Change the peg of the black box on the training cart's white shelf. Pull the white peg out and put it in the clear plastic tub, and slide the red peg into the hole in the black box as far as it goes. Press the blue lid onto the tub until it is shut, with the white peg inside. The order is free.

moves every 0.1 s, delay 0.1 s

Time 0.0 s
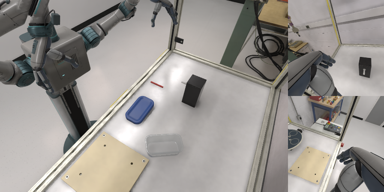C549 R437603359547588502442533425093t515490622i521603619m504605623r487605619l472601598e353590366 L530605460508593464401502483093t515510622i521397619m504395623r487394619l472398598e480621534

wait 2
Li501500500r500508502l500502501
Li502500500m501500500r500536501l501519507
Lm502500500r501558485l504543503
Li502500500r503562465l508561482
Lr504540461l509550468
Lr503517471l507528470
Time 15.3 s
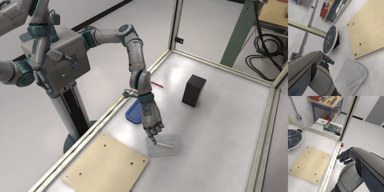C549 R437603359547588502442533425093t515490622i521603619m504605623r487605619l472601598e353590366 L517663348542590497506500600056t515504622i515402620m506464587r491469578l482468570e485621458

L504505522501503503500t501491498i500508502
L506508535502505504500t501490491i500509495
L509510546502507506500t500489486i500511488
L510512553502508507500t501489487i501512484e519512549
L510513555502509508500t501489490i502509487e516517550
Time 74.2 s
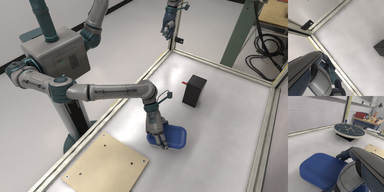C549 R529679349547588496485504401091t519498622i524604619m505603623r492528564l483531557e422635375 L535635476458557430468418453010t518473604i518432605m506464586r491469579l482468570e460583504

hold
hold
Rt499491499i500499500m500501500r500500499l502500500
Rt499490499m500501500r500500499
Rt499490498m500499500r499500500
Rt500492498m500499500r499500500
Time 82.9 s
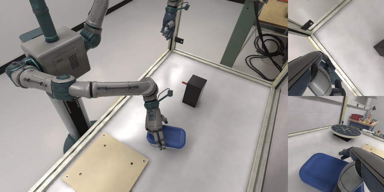C549 R528680351546588490479500402093t512484619i523619612m504616620r491532579l482532570e424635378 L535635476458557430468418453010t518473604i518432605m506464586r491469579l482468570e460583504

hold
hold
hold
Rt503509503i501485508m502488504
Rt503515504i501482508m502485504r500499498l501500500
Rt502510502i501483507m502486502r500499499l500500501
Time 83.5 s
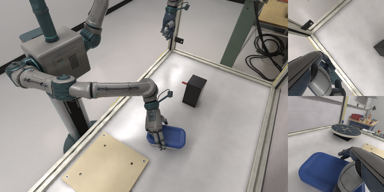C549 R528681350546588490479500402093t514491622i524608618m506607623r491532578l482532570e424635378 L535635476458557430468418453010t518473604i518432605m506464586r491469579l482468570e460583504

Rt501508502i500493503m501494501l501500500
Rt501515502i499493502m500494501r501499496l501500497
Rt501525502i499490503m500491502l502499496
Rr500499496
R500500500m500490501r500499496l501499496
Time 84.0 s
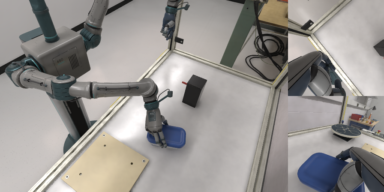C549 R528680350546588490479500402093t515495623i524603619m506603623r492530575l483531566e424635378 L535635476458557430468418453010t518473604i518432605m506464586r491469579l482468570e460583504

Rr500499496l501499496
Rr500499496
Rr500499496l501500496
Rr500499496l501500497
R500498500
R500496500r500499496l500500498
R500495500
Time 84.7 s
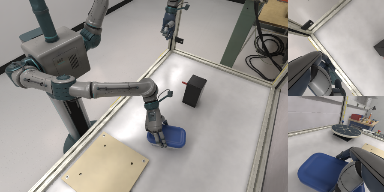C549 R528680350546588490479500402093t515495623i524603619m506602623r492529569l484530560e424635378 L535635476458557430468418453010t518473604i518432605m506464586r491469579l482468570e460583504

R500495500r500500496l500501498
R500495500
hold
R500498500r500500497
hold
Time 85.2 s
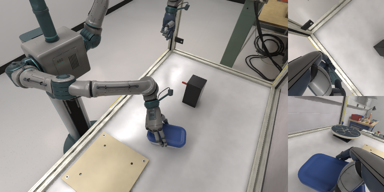C549 R528678350546588490479500402093t515495623i524603619m506602623r492529565l483531557e424634379 L535635476458557430468418453010t518473604i518432605m506464586r491469579l482468570e460583504

hold
hold
R499500497500498500500
R497501494500495499500
R496501490500492498500
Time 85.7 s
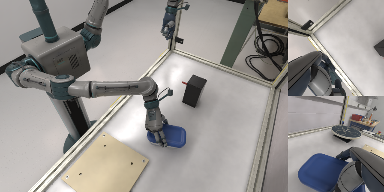C549 R528678349547588492483500401093t515495623i524603619m506602623r492528564l483531556e422633376 L535635476458557430468418453010t518473604i518432605m506464586r491469579l482468570e460583504

R495500487500491498500
R495500487500490497500e484504474
R496501489500491497500
R498504493500494499500
R499505497
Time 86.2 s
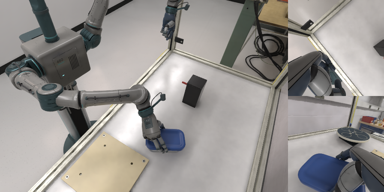C549 R526679343551586499499500400093t515495623i524603619m506602623r492528564l483531556e415635365 L535635475458557430468418453010t518473604i518432605m506464586r491469579l482468570e460583505

R500504499500499500500
R500503500
hold
hold
hold
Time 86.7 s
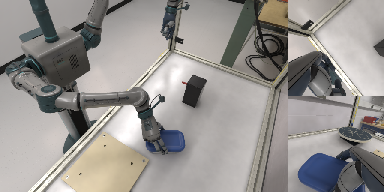C549 R526680343551586499499500400093t515495623i524603619m506602623r492528564l483531556e414635364 L535635476458557430468418453010t518473604i518432605m506464586r491469579l482468570e460583504

hold
Rt501518501i499493502m500493501
Rt500506501i500498501m500498501r500500499
Rt500499500i500501500m500501500r500500501
Rr499500500
Rr500500499
R500498500r500500499
R500495500
R500490500i500499500
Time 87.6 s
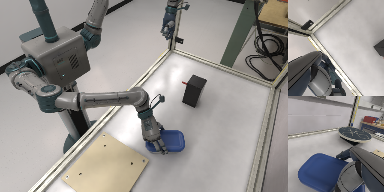C549 R526680343551586500500500400093t515492622i524605619m506604623r492528565l483531557e414635364 L535635476458557430468418453010t518473604i518432605m506464586r491469579l482468570e460583504

R499485500
R495480501500500499500
R490478504499501497500
R480475507498501495500t500499500m500501500r500500503l500500502
R471472511497502493500t500498500r499502509l499500509
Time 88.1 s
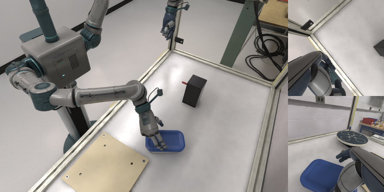C549 R521669345554584498499498400093t515493623i524604619m506604623r492528565l483531557e409628361 L535635476458557430468418453010t518473604i518432605m506464586r491469579l482468570e460583505

R464470513497502492500t500497500l500500507
R461470515496502491500r499501505l499501509
R461471515496502491500r500501503l500501506
R462471515497502491500r500501503l500501506e468484489
R465473514497502492500r500501503e471487492
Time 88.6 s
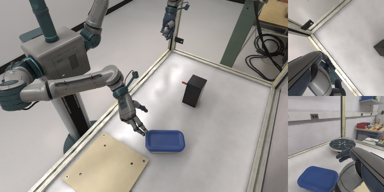C549 R501652353568573489494491401093t515490623i524604619m506605623r492531576l482532568e390617352 L535635476458557430468418453010t518473604i518432605m506464586r491469579l482468570e460583505

R468476513497502493500t500500499e475488495
R477483509498502495500r500500501
R488490505499501497500
R496496502
hold
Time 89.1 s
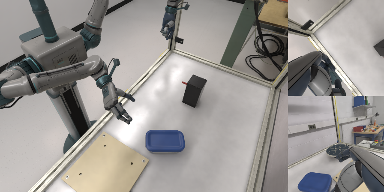C549 R491643358574566485491489401093t515490622i524604619m506605623r492531578l482532570e381613351 L535635476458557430468418453010t518473604i518432605m506464586r491469579l482468570e460583505

R500500500
hold
hold
hold
hold
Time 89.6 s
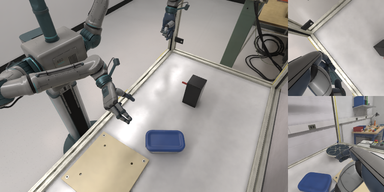C549 R491643358574566485491489401093t515490622i524604619m506605623r492531578l482532570e381613351 L535635476458557430468418453010t518473604i518432605m506464586r491469579l482468570e460583504

hold
hold
hold
hold
hold
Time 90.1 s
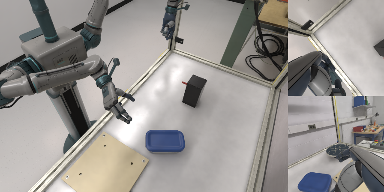C549 R491643358574566485491489401093t515490622i524604619m506605623r492531578l482532570e381613351 L535635476458557430468418453010t518473604i518432605m506464586r491469579l482468570e460583504

hold
hold
hold
hold
hold
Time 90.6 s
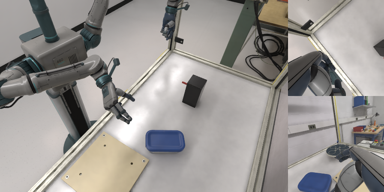C549 R491643358574566485491489401093t515490622i524604619m506605623r492531578l482532570e381613351 L535635476458557430468418453010t518473604i518432605m506464586r491469579l482468570e460583504

done
